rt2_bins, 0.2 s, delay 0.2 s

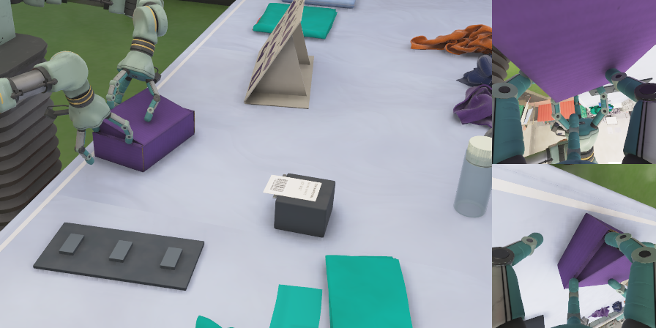R 480 -101 874, 8 39 -92, 22 89 40, 101, tips 0 -58 147, 51 29 147, -51 29 146. L 487 2 911, -5 -62 -78, 95 21 -23, 98, tips 0 59 146, 48 -26 146, -50 -29 147. Base. Camera 1204 -1349 1656, -24 82 -51, 95 30 3

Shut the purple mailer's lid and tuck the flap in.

0 128 128 128 128 128 128 101 128 128 128 127 128 128 128 128 128 128 128 128 128 128 128 82 128 128 128 129 126 128 128 128 128 128 128 128
